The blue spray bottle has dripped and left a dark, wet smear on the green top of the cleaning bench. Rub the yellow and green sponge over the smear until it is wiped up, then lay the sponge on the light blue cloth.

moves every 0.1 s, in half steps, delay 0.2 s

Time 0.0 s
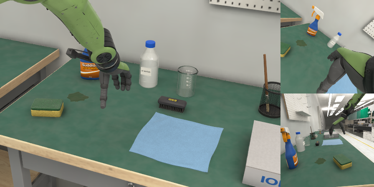C529 R486638489500600500534500594096t515488623i521606624m504606625r487607622e453538422

hold
R493500493504500498500
R482500483512498493500
R468500472520498487500
R455502463527498482500
R447504465528498480500
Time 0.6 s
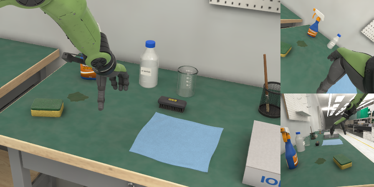C529 R484638488503600506533493594096t515488623i521606624m504606625r487607622e454539417

R446508474527500482500
R449510483522502481500
R449514493520504480500
R451514501517506482500
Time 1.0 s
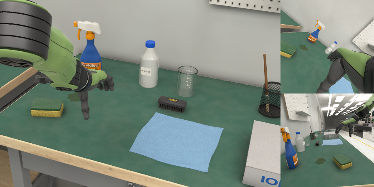C529 R473639481517595526531470590096t515488623i521606624m504606625r487607622e456555390

R451516509511508483500
R451516516508510484500
R452516526503510485500
R452516533498510489500
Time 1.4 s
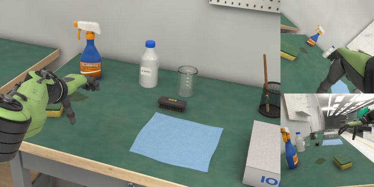C529 R463641482531588535530456584096t515488623i521606624m504606625r487607622e447588373

R450516539493508493500
R449514548487506494500
R448512557481504500500
R444510566474500502500
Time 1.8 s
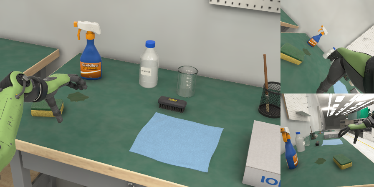C529 R453645489540587530533456583096t515488623i521606624m504606625r487607622e428621379

R443508572468494508500
R445506572468490512500
R449502567470486513500
R455500557472484513500
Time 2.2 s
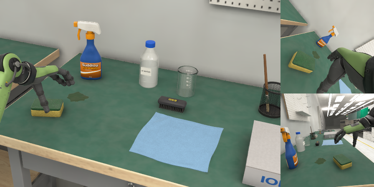C529 R441647503537592513533474591096t515488623i521606624m504606625r487607622e407640406

R465500546478486512500
R475500534485490509500
R483498522488492507500
R490498512492496504500
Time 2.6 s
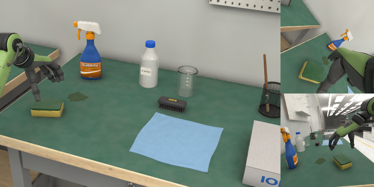C529 R432647514528596498524495597096t515488623i521606624m504606625r487607622e398639430

hold
R499500502
hold
hold
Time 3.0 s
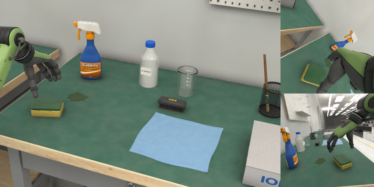C529 R430647516526596494522500598096t515488623i521606624m504606625r487607622e397637436

R500506500
R500518500e499518497
R500536500e499536497
R500548500e499546497
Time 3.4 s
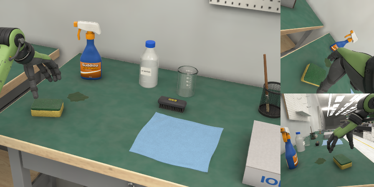C529 R430648516526596494522500598096t515488623i521606624m504606625r487607622e397637436

R500550500e498546496
R500544500e499544497
R498540499e500542500
R500530500e502540504
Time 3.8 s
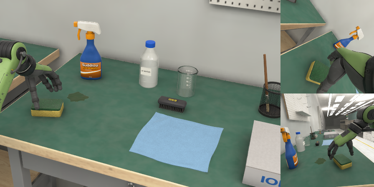C529 R430658516526596494522500598096t515488623i521606624m504606625r487607622e396646435

R500516500e501526506
hold
hold
hold
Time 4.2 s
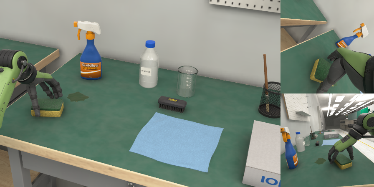C529 R430663516526596494522500598096t515488623i521606624m504606625r487607622e397654436

hold
Rt500502501i500498501m500498500r500498500
R503500499t500510501i500490501m500489500r500489500
Rt500511501i500489501m500488500r500488500
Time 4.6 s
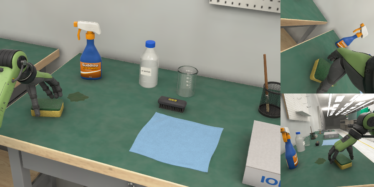C529 R430663516526596494522500598096t515488623i521606624m504606625r487607622e397654436

Rt500513500i500488500m500488500r500489500
Rt500512500i500489500m500488500r500488500
Rt500513500i500488500m500488500r500488500
Rt500514500i500488500m500488500r500488500
